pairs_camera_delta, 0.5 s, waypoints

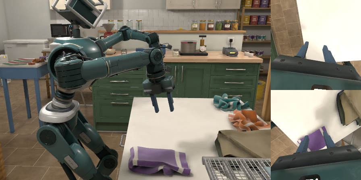R 111 72 950, 24 93 28, 91 -11 -40, 49. L 163 -112 1495, 31 91 28, -38 39 -84, 49. Base. Camera 1312, 0 -96 -28

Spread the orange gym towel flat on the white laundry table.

R: position x=+56 y=-23 z=+43 rotation rx=+3.7 ry=+14.7 rz=-1.0 | L: position x=+42 y=+5 z=-21 rotation rx=+10.3 ry=+29.6 rz=+5.6 | base forward=+0 left=+0 turn_left=+0.0
